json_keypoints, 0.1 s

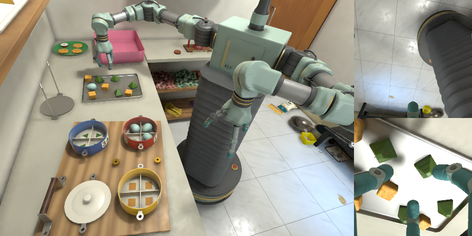R 255 -712 110, -1 0 -100, -68 73 0, 56, tips 0 -35 147, 30 18 146, -32 19 147. L 438 113 238, 0 0 -100, 0 -100 0, 142, tips 0 82 147, 71 -41 147, -71 -41 147. Base. Camera 940 176 732, -64 -34 -69, -55 83 10
{"right": {"points": [255.4, -712.3, 230.2, 280.6, -740.2, 110.1, 228.9, -684.7, 110.3], "thumb": [0.0, -35.5, 146.7], "index": [30.4, 17.6, 146.3], "middle": [-32.2, 18.7, 146.8]}, "left": {"points": [438.4, 113.1, 357.7, 438.2, 32.2, 237.5, 438.2, 194.3, 237.8], "thumb": [0.0, 82.0, 146.6], "index": [71.1, -41.0, 146.5], "middle": [-71.1, -41.0, 146.5]}, "base": [0.0, 0.0, 0.000]}

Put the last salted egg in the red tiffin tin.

{"right": {"points": [254.0, -712.0, 230.8, 279.4, -740.0, 110.7, 227.4, -684.3, 110.9], "thumb": [0.0, -34.7, 147.0], "index": [30.7, 17.6, 146.8], "middle": [-32.2, 18.8, 146.8]}, "left": {"points": [436.9, 113.6, 358.1, 436.8, 32.6, 238.1, 436.8, 194.7, 238.2]}, "base": [3.9, -1.2, 0.005]}
